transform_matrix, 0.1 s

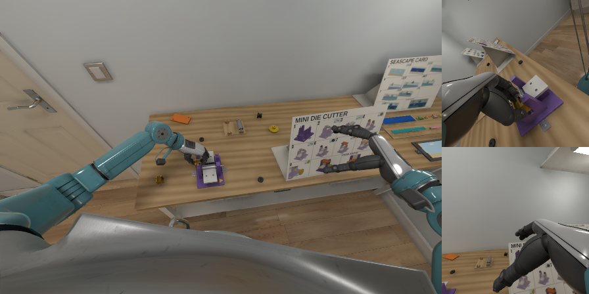R 368 -245 1210, 41 65 -64, 91 -22 35, 96, tips 15 -12 123, 21 106 124, 4 106 125. L 410 158 964, 1 0 -100, -28 96 0, 20, tips 16 -29 124, 24 -64 125, 7 -64 125. Base. Camera 92 11 1552, 57 9 -82, 15 -99 0
right matrix: -0.087 0.909 0.407 0.368 0.730 -0.220 0.647 -0.245 0.678 0.353 -0.644 1.210; gripper: 0.096; thumb: 0.015 -0.012 0.123; index: 0.021 0.106 0.124; middle: 0.004 0.106 0.125
left matrix: -0.960 -0.278 0.006 0.410 -0.278 0.960 -0.001 0.158 -0.005 -0.002 -1.000 0.964; gripper: 0.020; thumb: 0.016 -0.029 0.124; index: 0.024 -0.064 0.125; middle: 0.007 -0.064 0.125
base: 0.000 0.000 0.000

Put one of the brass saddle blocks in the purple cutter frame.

left matrix: -0.960 -0.279 0.006 0.410 -0.279 0.960 -0.001 0.158 -0.006 -0.003 -1.000 0.959; gripper: 0.006; thumb: 0.019 -0.058 0.112; index: 0.022 -0.049 0.120; middle: 0.005 -0.052 0.119
